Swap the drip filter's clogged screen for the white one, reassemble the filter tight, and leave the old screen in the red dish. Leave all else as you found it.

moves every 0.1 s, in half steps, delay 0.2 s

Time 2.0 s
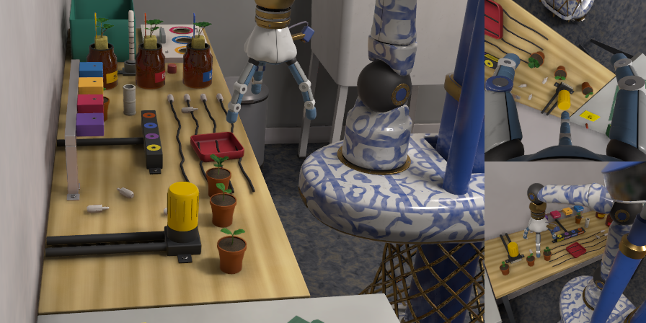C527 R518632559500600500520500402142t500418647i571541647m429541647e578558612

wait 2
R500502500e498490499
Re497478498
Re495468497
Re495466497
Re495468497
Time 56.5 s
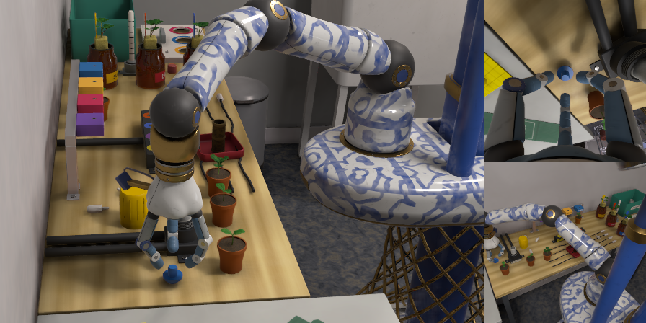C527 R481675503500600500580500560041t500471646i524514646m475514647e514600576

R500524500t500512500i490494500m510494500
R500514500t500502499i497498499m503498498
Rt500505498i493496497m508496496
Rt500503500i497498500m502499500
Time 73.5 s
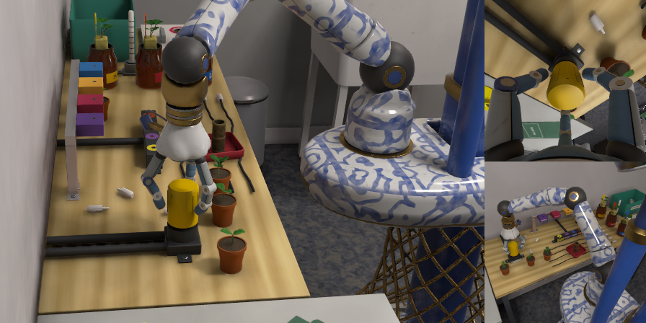C527 R483665530500600500591500542061t500462646i534519647m467520647e518580600

R500500500499432502500
hold
R502498501500496500500
hold
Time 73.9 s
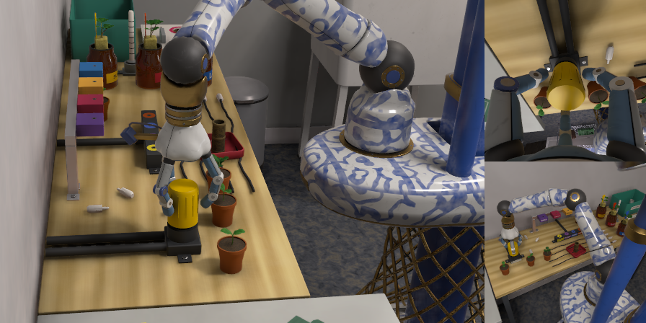C527 R482665530500600500552500586061t500462646i534519647m467520647e513584603

hold
R500500500
hold
hold
R500502500
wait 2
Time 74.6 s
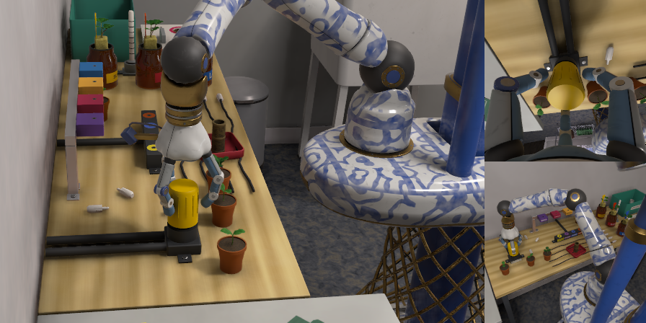C527 R482665530500600500552500586061t500462646i534519647m467520647e513584603

hold
Rt500505500i496498500m504497500
R500498500500502500500
R500498500500504500500i496498500m504497500
R500500500500510500500t500504500i496498500m504497500
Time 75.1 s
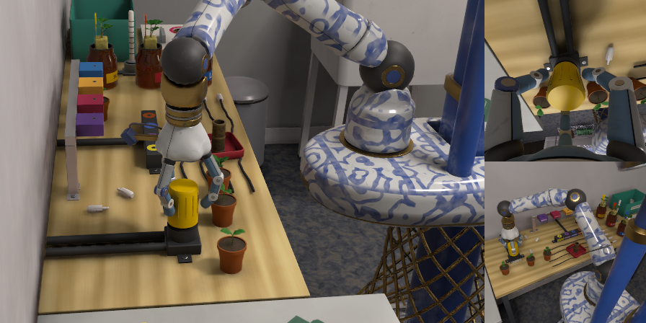C527 R482665530500600500552500586057t500464646i532518647m468519647e513584603

R500500500500546500500t500503499i495497499m505497499
R500500500500586500500t500514496i482490493m519489493
R500500500500606500500t500525489i469482483m532481482
R500500500500610500500t500528487i465481479m534479479
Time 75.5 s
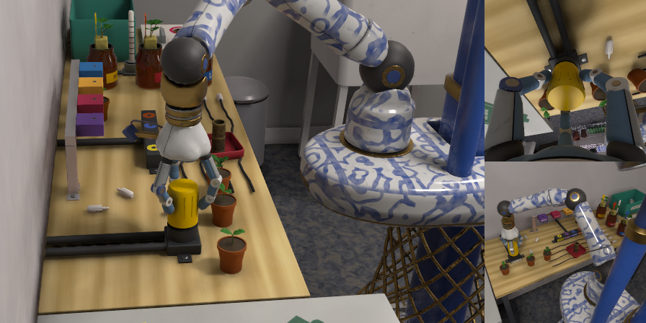C527 R482665530500600500570500572050t500468646i529516647m471517647e514584602

R501500498500610500500t500524489i468483482m531480482
R501498498500610500500t500522491i470485485m528481485
R501498498500610500500t500521492i472486486m526482486e517486484
R501498498501612498500t500520492i472486487
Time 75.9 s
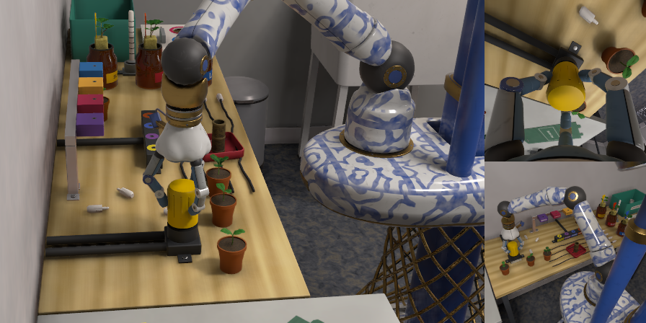C527 R482665530500600500600500501046t500470645i528515646m473517646e519579599

R501498498499612497500i473487487m524483487
R501500498500612500500t500519492
R502500497500612500500
R500500496500610500500i474488488m524483488
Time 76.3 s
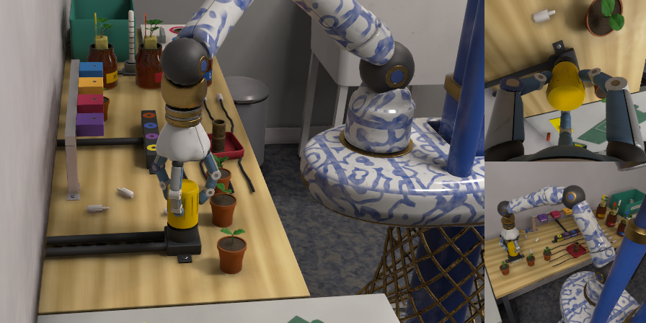C527 R483665530500600500570500429047t500469646i528515646m473517646e522576595

R499498497500610500500t500521492i473488487m525483487
R499500497500612500500t500523491i471487486m526483486
R499500497498612499500
R499500497498612499500
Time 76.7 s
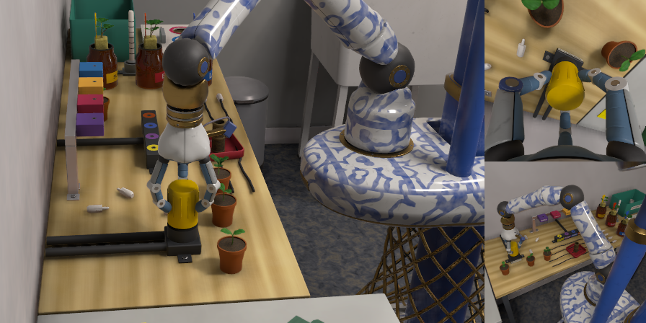C527 R483665530500600500498500400047t500468646i528514646m473515646e527573591

R499500497500610500500
R499500497500610500500
R499500497500610500500t500522491i473487487
R501500498500612500500
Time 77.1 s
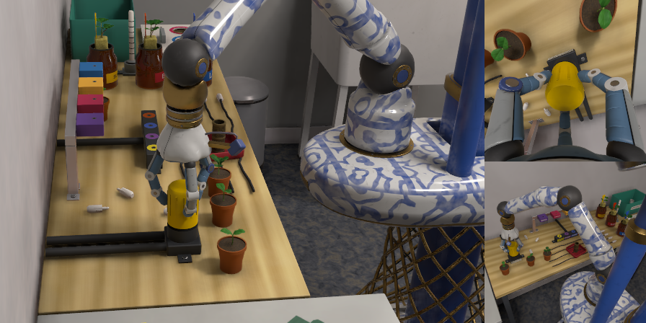C527 R483665530500600500427500432046t500468646i527515646m472515646e531572587

R501500498499612502500e516496486
R501500498499610502500
R501500498500610500500
R501500498500610500500t500523491i474486486m529483485
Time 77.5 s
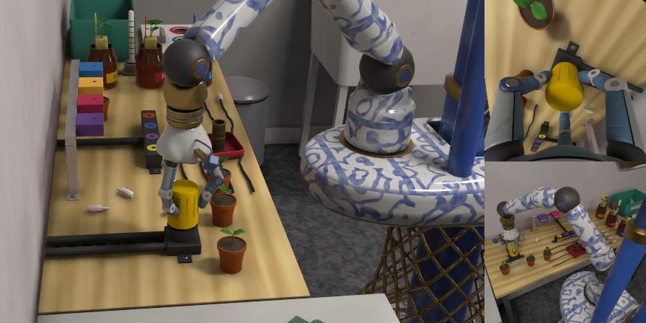C527 R483665530500600500400500506046t500469646i526515646m471515646e534571583

R501500498500610500500
R501500498500610500500
R501500498500612500500
R501500498499612502500
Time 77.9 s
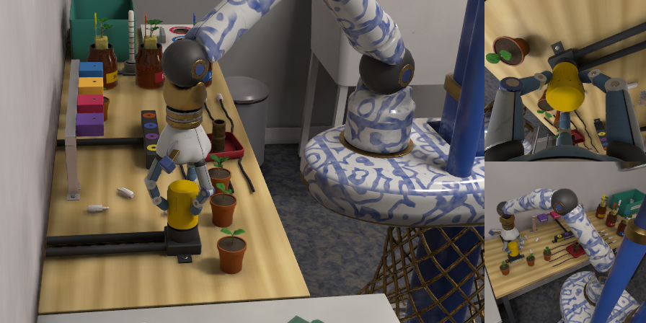C527 R483666529501600500434500575046t500470645i526516646m472516646e538570579

R501500498499610502500t500520492i474485487m527482486
R501500498500610500500
R501500498500612500500
R502500497500604500500
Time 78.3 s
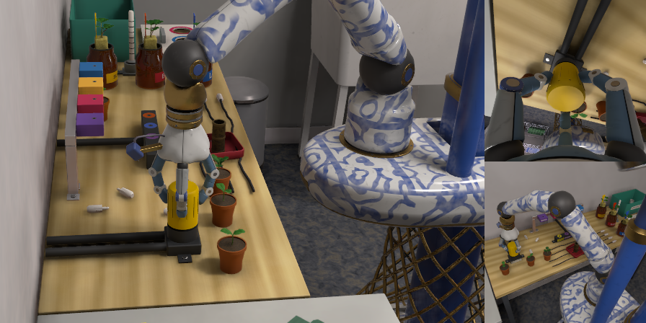C527 R483666529500600500509500600046t500470645i527516646m472516646e541570575

R504500498500566500500i474485487m526483487
hold
hold
R502498497500500500500
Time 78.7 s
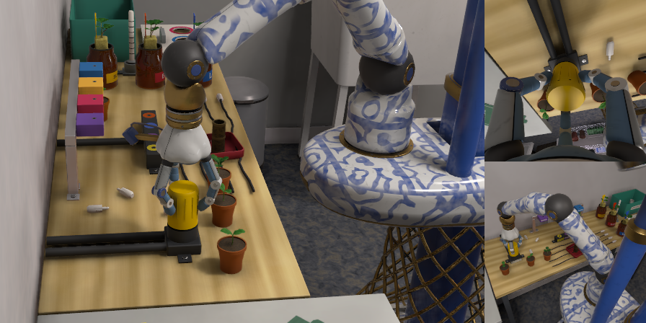C527 R483666530500600500563500578047t500470645i527516646m472517646e544571571

hold
hold
R501500498500502500500t500514495i480489492m519486492
R501502498500506500500t500505499i493496498m507495498
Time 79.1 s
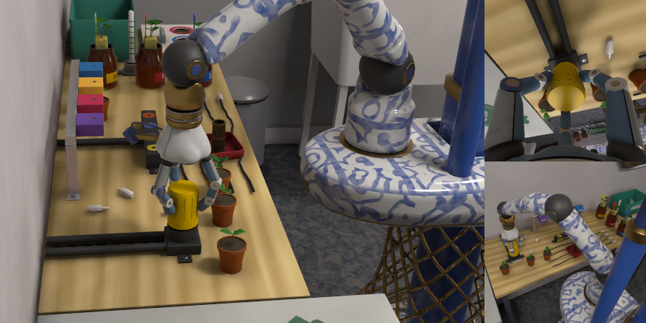C527 R483666529500600500564500577047t500470645i527516646m473517646e544571571

R501502498500506500500t500499500i501500500m500501500
Rt500499500i501501500m499501500
R501502498500492500500t500498500i501501500m498500500
R500502500500478500500t500498500i501501500m498500500
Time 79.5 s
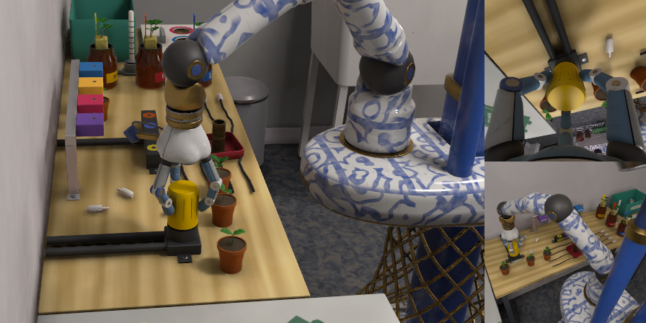C527 R483666529500600500567500574050t500468646i530516646m472518646e545571571

R500500500500444500500t500495500i503502500m496501500
R500500500500410500500t500495500i504502500
R500500500500392500500m497501500
R499500502500390500500t500498500i501501500
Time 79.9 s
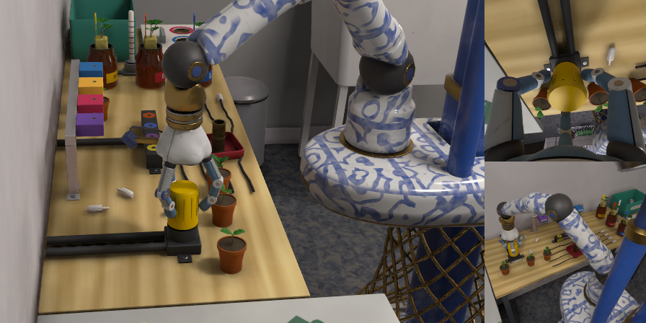C527 R483666529500600500544500590056t500465646i532519646m469519646e544571572

R499498502500390500500t500499501
R502498501500388500500t500499501
R502500501500388500500e478498524
R500500500500388500500
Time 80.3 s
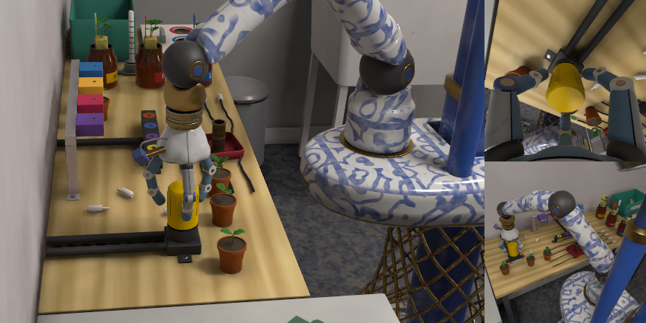C527 R483666529500600500467500594061t500462646i534520646m467520646e540571576

R499500502500390500500
R500498500500390500500
R500498500500390500500
R500500500500390500500
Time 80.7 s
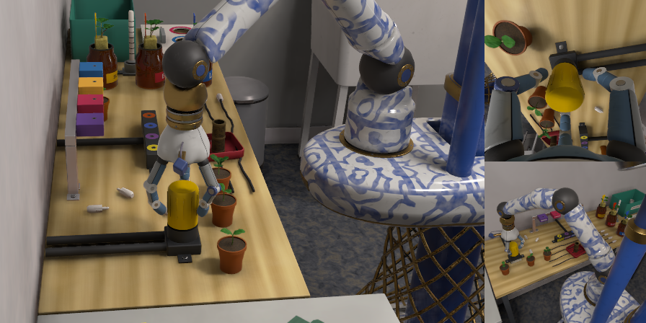C527 R483666529500600500409500542062t500461647i534520646m467520646e537570580

R500500500500388500500
R500500500500388500500
R500500500500390500500
R502500501500390500500
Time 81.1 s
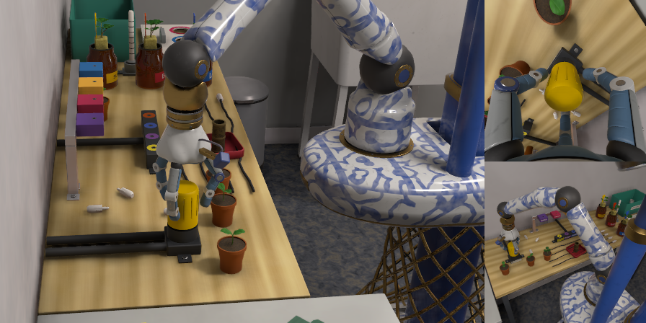C527 R483666529500600500407500463062t500461647i534520646m467520646e533571584

R502498501500390500500
R500498500500390500500
R500500500500388500500
R500500500500388500500
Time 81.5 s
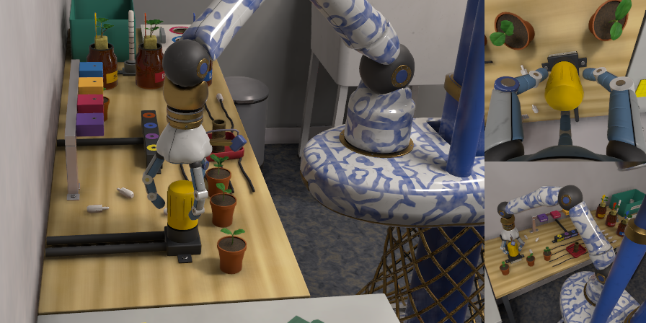C527 R483666530500600500461499408062t500461647i534520646m467520646e530572588

R500498500502390501500
R500500500502390501500e476516523
R500500500500390500500
R499498502498388499500
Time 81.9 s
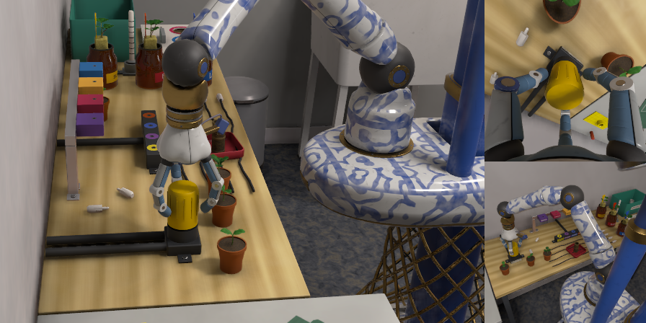C527 R483666529500600500539500408062t500461647i534520646m467520646e526574592

R500498500500388500500
R500500500499388502500
R500500500499390502500
R501500503500390500500
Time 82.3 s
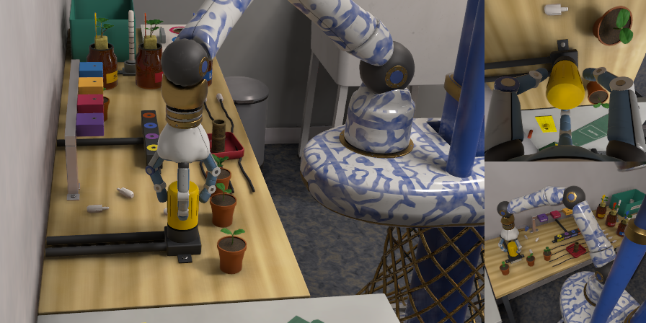C527 R483666529500600500593500464062t500461647i534520646m467520646e521577596

R500500500500390500500
R500500500500388500500
R500498500499388502500
R500500500499398502500
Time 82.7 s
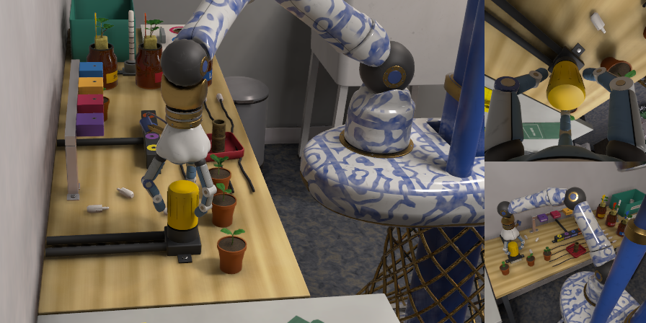C527 R483666530500600500591500542062t500461647i534520646m467520646e517581600

R500500500500434500500
R500500500500474500500
hold
hold
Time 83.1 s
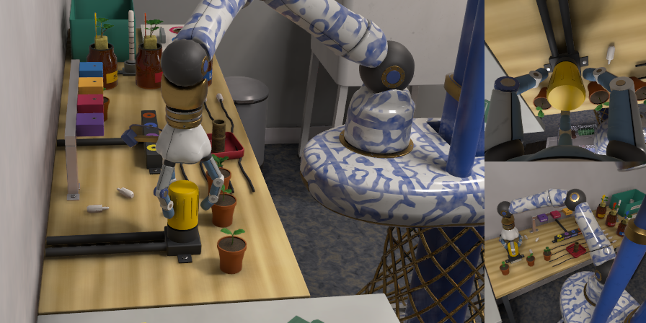C527 R483666530500600500552500585062t500461647i534520646m467520646e514584602

Rt500503500i498498500m502499500
R500500500500502500500t500506500i493496500m507496500
R502500501500504500500i491495500m508495500
R502500501500510500500t500506500i496498500m504497500
R500500500500546500500t500503500i499500500m500499500e504496498
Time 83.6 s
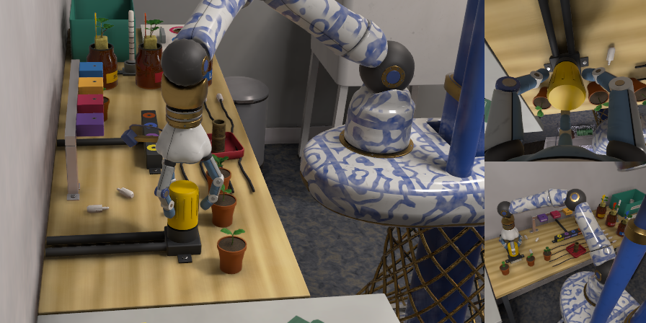C527 R483666530500600500552500585057t500464647i532518646m469519646e514584602

R501500498501586498500t500510496i487493495m512493495
R500500500501606498500t500523490i470483485m528483485
R500500500500608500500t500533483i458477472m540477473
R500498500500610500500t500533483i458477472m539477473
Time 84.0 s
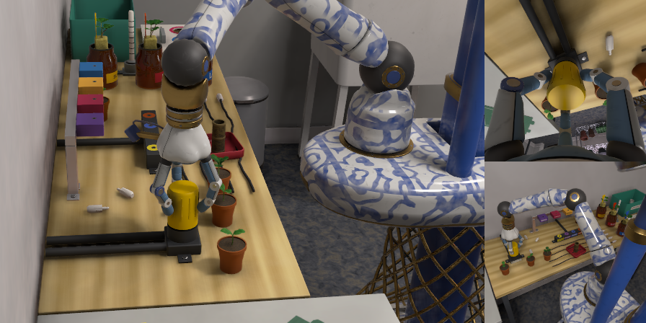C527 R483666530500600500576500565049t500468647i530517647m472516646e515583602

R500498500500610500500
R501498498500610500500i459477472m538478474
R503498499500610500500
R503498499500610500500
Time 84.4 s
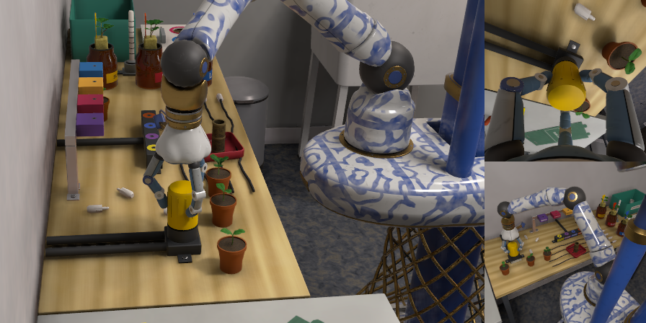C527 R482666530500600500600500492046t500470646i528516646m474515645e519579598

R503498499500610500500
R504498498500608500500
R504498498498608499500
R502498497498610499500e514492485
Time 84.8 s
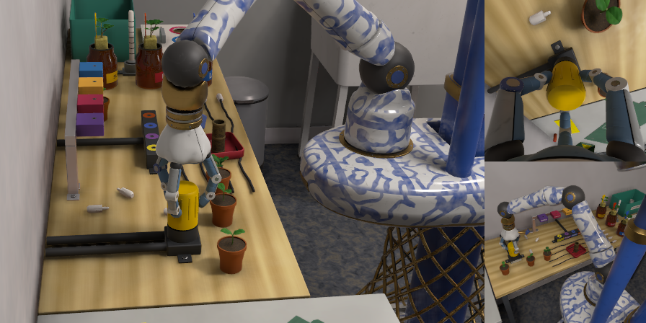C527 R482666530500600500564500423046t500470646i528516646m474515645e524575594

R502498497500610500500
R503498495500610500500
R503498495500608500500m539480474
R503498495498610499500
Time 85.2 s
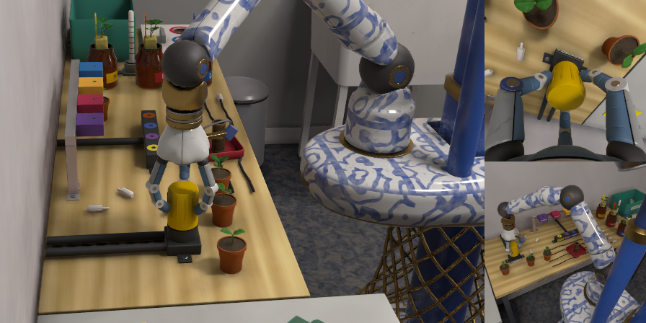C527 R483666530500600500481500402046t500469646i528516646m474514645e528573589

R503498495498610499500
R503498495500610500500
R501498494500610500500i461476473
R501498494500608500500
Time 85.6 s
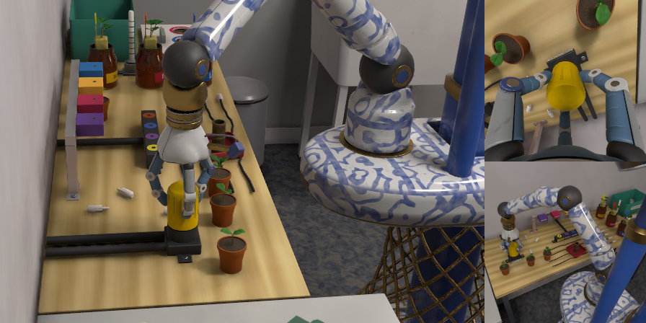C527 R483666530500600500422500437046t500470646i527516646m473514645e531572586

R501498494499610502500
R501498494499610502500
R501498494499610502500
R500498496500608500500
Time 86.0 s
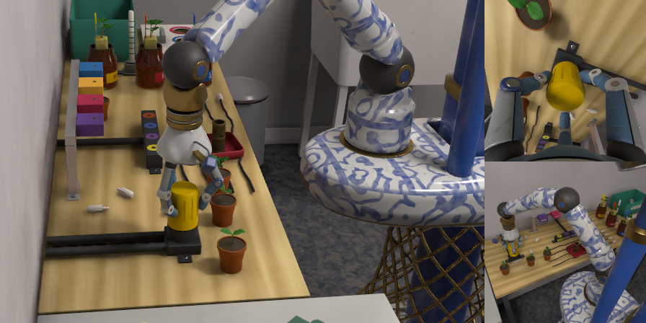C527 R483666530500600501401500511046t500470646i527516646m473515646e535571582

R500498496498610499500
R500498496500608500500
R500498496499608502500t500531484i462475473m539480474e512500484
R500498496499610502500
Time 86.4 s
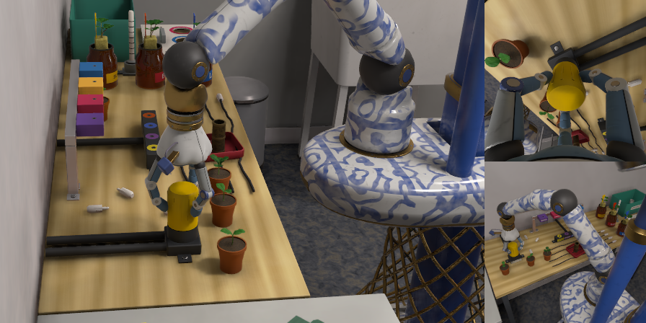C527 R483666530500600500438500579046t500470645i527517646m473515646e539571578

R500498496499606502500
R499498497500588500500
R499498497500568500500t500531484i459476472m539478474
R498498499500550500500
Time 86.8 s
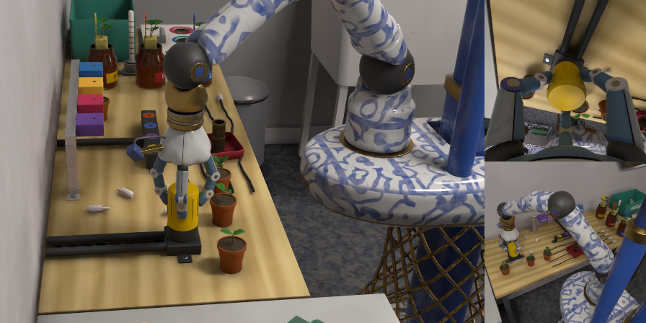C527 R483666529500600500511500599046t500471645i529516646m475517645e542571574

R498498499500540500500i457478472m536476474
R498498499499536502500
R498498499499534502500i456480472m534475475
R500498500500534500500
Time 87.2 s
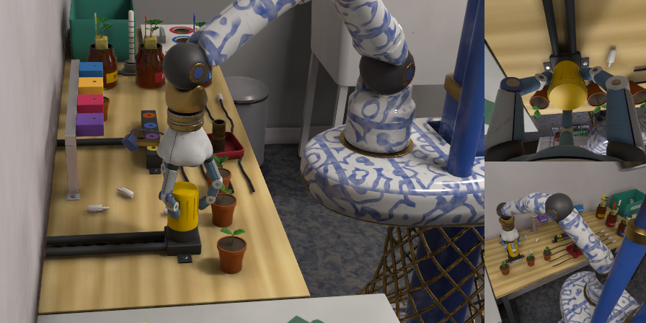C527 R483666529501600500549499587046t500471645i531514646m477518645e543571572

R499498502500536500500i454482471m533473475
R499498502500536500500i453484471m531471475
R499496502500532500500i451486470m530468475e512504484
R499496502500522500500i450489470m528466475
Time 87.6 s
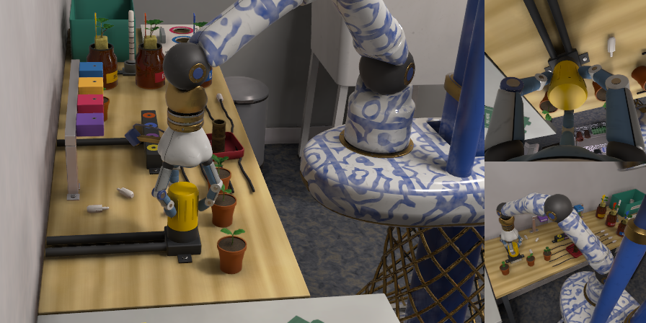C527 R483667529500600500569500573046t500471645i533511646m480522645e545571571

Ri451492472m527464476
R500498500500500500500t501530485i451494473m526462476
Rt501530485i450495472m525461475
hold
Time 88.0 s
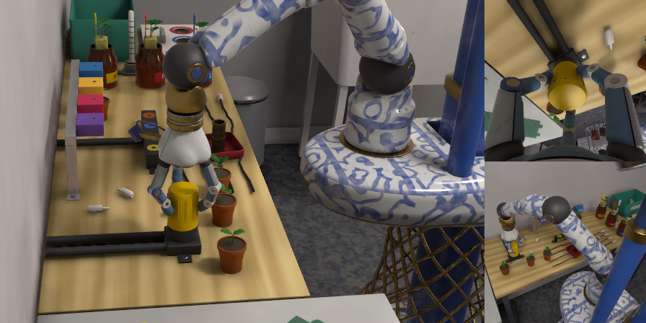C527 R483667529500600500578500562046t500471645i533508645m481524645e546572569

Rt501530485i450495472m525459474
Rt501530485i449496472
Rt501529486i450495472
R502498501500500500500t501515494i471493488m518479489
R502498501500494500500t500499500i500499500m501500500
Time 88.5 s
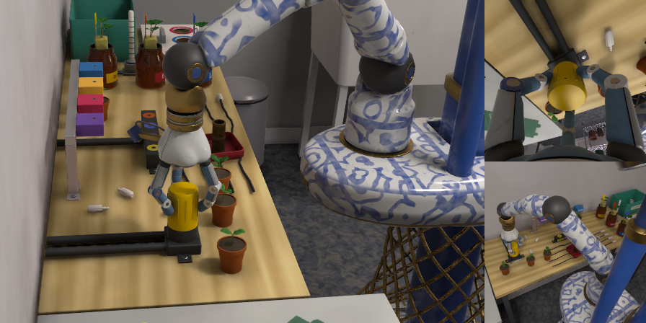C527 R483667529500600500576500565046t500471645i532509646m480523645e546572569

R500500500500492500500i501500500m500501500
R500500500500494500500t500499500i501501500m499501500
R500500500500496500500t500499500i501501500m499501500
Rt500497500i501502500m498501500
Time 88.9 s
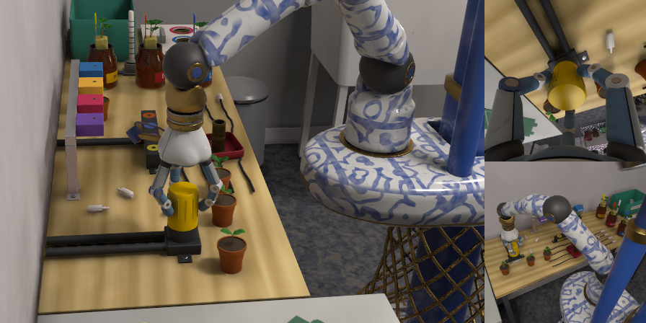C527 R483666529500600500573500569050t500469645i534509646m479525645e546572569

R500484500t500490500i506508500m488502500
R500460500t500485501i509513500m482501501
R500430500i506511500m484500501
R500408500m490499501
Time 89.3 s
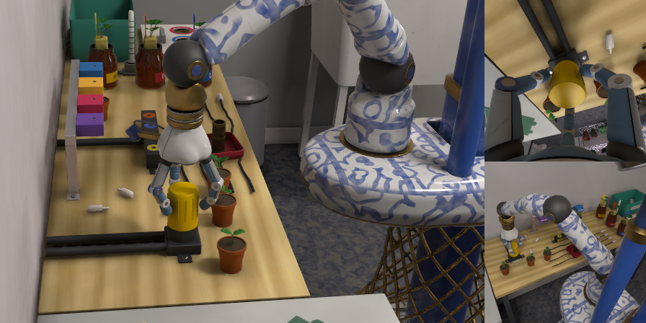C527 R483664529500600500572500570061t500462646i538514646m472526646e546571569

R500402500i500503500
R500408500m498499500
R500438500
R500472500i500501500
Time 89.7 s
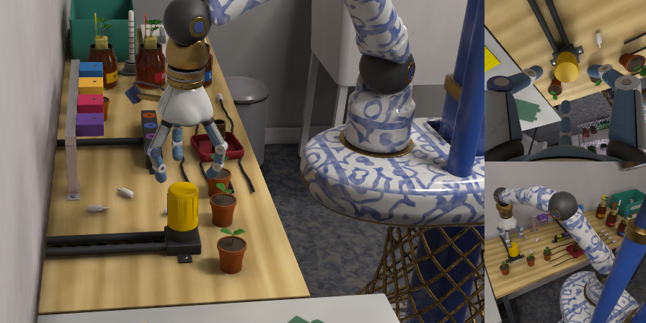C527 R483646529500600499572501570079t500453646i542523646m459525647e549567573

hold
hold
R500500500500498500500
hold
hold
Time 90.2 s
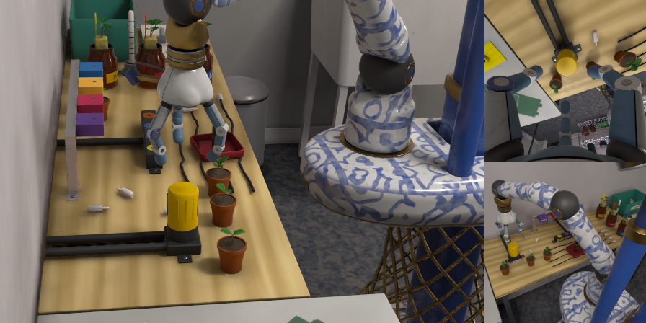C527 R483640529500600500572500570079t500452646i541524646m459524647e549566574

hold
hold
hold
hold
